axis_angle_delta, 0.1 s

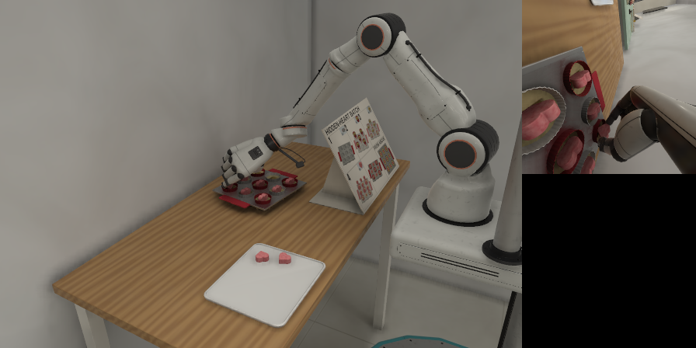R 777 18 927, 72 -12 -69, 16 99 0, 15, tips 22 41 176, 21 94 178, 9 62 97, -14 58 87, -31 57 78. Base. Camera -13 1084 1558, 48 -77 -42, -86 -51 -4

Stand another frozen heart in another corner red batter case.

position: 0.0 0.0 -0.1; gripper: 1.3; thumb: 0.1 0.1 0.0; index: 0.0 -0.2 0.0; middle: 0.0 0.0 0.1; ring: 0.0 0.0 0.0; little: 0.0 0.0 0.0
base: 0.0 0.0 0.0
